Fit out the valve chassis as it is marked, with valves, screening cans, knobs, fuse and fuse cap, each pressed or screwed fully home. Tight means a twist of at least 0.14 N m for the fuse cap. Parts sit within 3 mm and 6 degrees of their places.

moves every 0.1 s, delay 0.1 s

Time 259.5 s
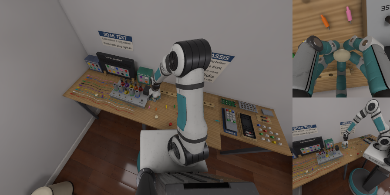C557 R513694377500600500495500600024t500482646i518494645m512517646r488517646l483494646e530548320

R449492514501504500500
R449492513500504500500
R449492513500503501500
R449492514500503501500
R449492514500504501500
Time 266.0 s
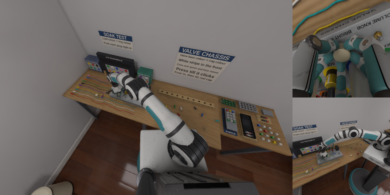C557 R427711399500600501516499599028t500480646i520494646m513518646r487518646l481494647e488601331

Rt500499499i500500499m500500499r499501499l499500499
R501499499t500498499i502499499m501502499r498502499l498499499
R501497499t500498500r498502500
R501489499r499501500
R501478499t500499501m501500501r500500501l498500501
R501466499t500498501i501500501l497499501
R501458499t500498501
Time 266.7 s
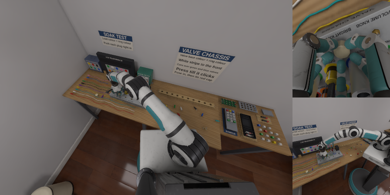C557 R427707399500600501516499599033t500477646i522493645m514520645r485520645l479493646e489598331

R501453499i501499502r500500501
R501452499t500499500
R501456499t500499500i501500500
R501463498m500501500
R501472499
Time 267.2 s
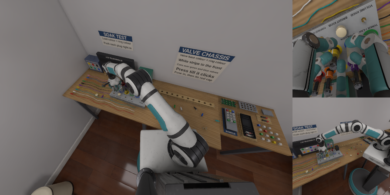C557 R427684399500600501516499599034t500475646i524492647m515520646r485521646l476492647e491584328

R501480499
R502489499
hold
hold
hold
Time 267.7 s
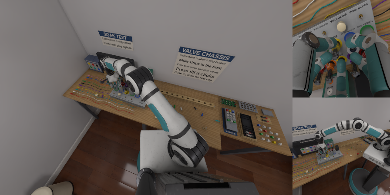C557 R427675399500600501516499599035t500475646i524493646m515521646r485521647l476492647e493580326

R501501499
R501508499e498512501
R501516499e498520501
R501522498e498525501
R501523499e499525501
R501521499e499524501
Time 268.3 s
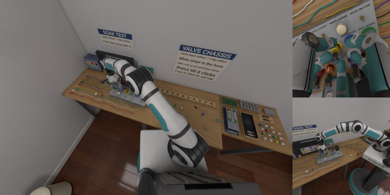C557 R427676399500600500516500599035t500475646i524493646m515521646r485521647l476492647e492581327

R501515499e499521500
Re500514499
hold
hold
R502500499
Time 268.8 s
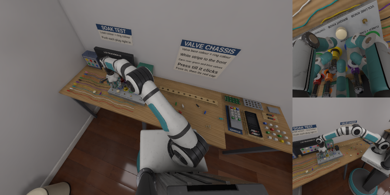C557 R427674399500600501516499599035t500475646i524493646m515521646r485521647l476492647e493580326

hold
R502500498t500498500i502499500m501501500r499501500l498499500
R510500493500499500500t500496500i503499500m502503500r498503500l496499500
R520502486500498500500
R532504479500496500500
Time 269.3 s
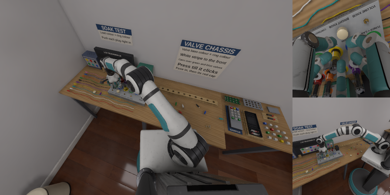C557 R429675398500600500515500599037t500473646i525492646m515522646r485521647l475492647e493579326

R540506474500495500500
R544507471500494500500
R545508471500494500500
R545508471500494500500
R544508470500494500500
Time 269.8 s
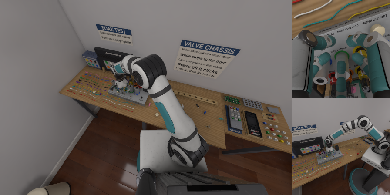C557 R449679386500600501506499600042t500471646i527492646m517524646r483523647l472491647e503560319

R545508470500495499500
R545508470499495499500
R545508470499494500500
R545508471500494500500
R545508471500494500500
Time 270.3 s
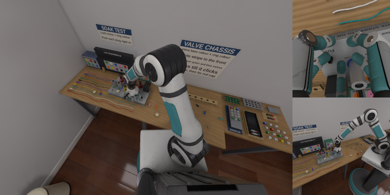C557 R473684370500600501495499600042t500471646i527492646m517524646r483523647l472491647e514548312

R545508471500494499500
R545508470500494499500
R544508470500494500500
R544508471499495500500
R543508472499495499500
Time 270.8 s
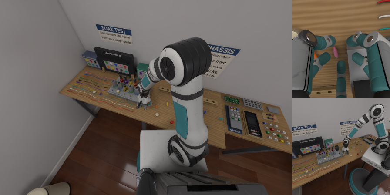C557 R496689356499600501484499599042t500471646i527492646m517524646r483523647l472491647e524541306

R540507474500495499500
R535506477500495500500
R529505481500496500500
R525505484500497499500
R519503487500498499500
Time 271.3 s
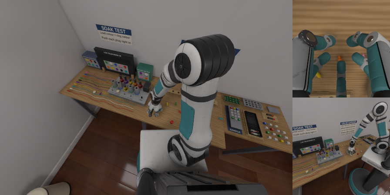C557 R516693343499600501475499597042t500471646i527492646m517524646r483523647l472491647e532538303

R513502491500498500500
R508501495
hold
R501499499
hold
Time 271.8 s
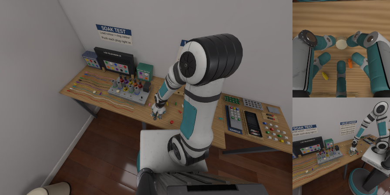C557 R522694339500600501472499596042t500471646i527492646m517524646r483523647l472491647e534537303

hold
hold
hold
R501500500
hold
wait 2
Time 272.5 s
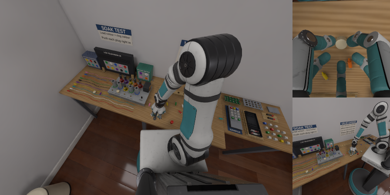C557 R522694340500600501472499596042t500471646i527492646m517524646r483523647l472491647e534537303

R503508504
R504518509
R504527510
R504531508
R503527504
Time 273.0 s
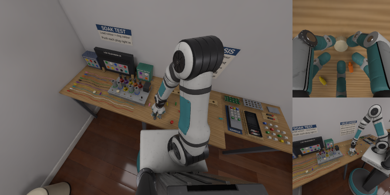C557 R523703343500600500472500596042t500471646i527492646m517524646r483523647l472491647e532542312

R502519500
R501510499
hold
hold
Rt500501500i499500500m500499500r501499500l502500500
Rt500504500i496501500m498496500r503496500l505501500
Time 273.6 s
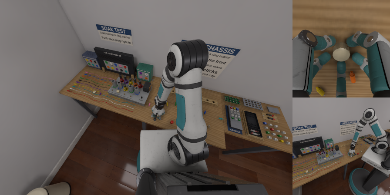C557 R523711344500600501472499596042t500471646i527492646m517524646r483523647l472491647e530549321

hold
Rt500504500i496501500m497496500r503496500l505502500
Rt500504500i496501500m497496500r503496500l505502500
Rt500504500i496501500m497496500r503496500l505502500
Rt500504500i496501500m497496500r503496500l505502500
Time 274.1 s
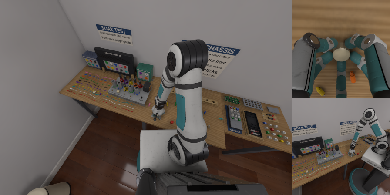C557 R523711344500600501472499596030t500477646i522493646m514519647r487518647l479493647e530549321

Rt500504500i496501500m497496500r503495500l505502500
Rt500502499i497501499m498497498r502496498l504501498
Rt500507496i489504494m493490493r507490493l512504493
Rt500513493i482506489m488484489r511484488l519506488
Rt500514492i480507487m487483487r512483487l521507486
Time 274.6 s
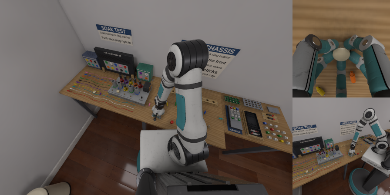C557 R523711344500600501472499596024t500479646i520493646m512516646r489515646l482493647e530549321

Ri481507488m488483488r512484488l520508487
Rr511484489l519508488
Rm489483489
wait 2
R501488499
R500475500
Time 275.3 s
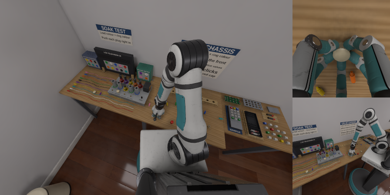C557 R523711344500600501472499596023t500480645i519494646m512516646r490515646l482494646e530549321

R493464504
R485460509500501500500
R474463516500502500500
R467470522500503500500
R462477525500503500500
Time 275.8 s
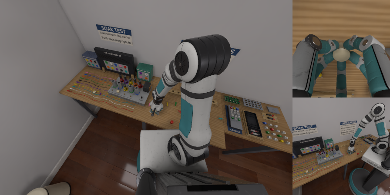C557 R517694348500600501474499596023t500480645i519494646m512516646r490515646l482494646e532539306

R460482526499503500500
R459485526499503500500
R459486527500504501500
R459487526501503501500
R459487526501503501500
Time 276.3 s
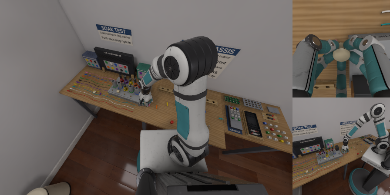C557 R495684362501600500480500598023t500480645i519494646m512516646r490515646l482494646e525541306

R458486526500503501500
R458486527500503500500
R459486527500503500500
R459486526500503501500
R460486525501503501500
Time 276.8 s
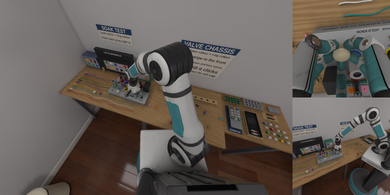C557 R472677376501600500485500599023t500480645i519494646m512516646r490515646l482494646e515548312

R461487525501503501500
R464488522500503501500
R469489520500503500500
R475491516m490482489r510484489
R479492513501501501500
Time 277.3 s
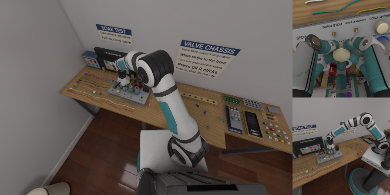C557 R451671388500600500491500600023t500480645i519494646m512516646r490515646l482494646e506558318

R485494509501501501500
R490495506
R495497503500501500500
hold
hold
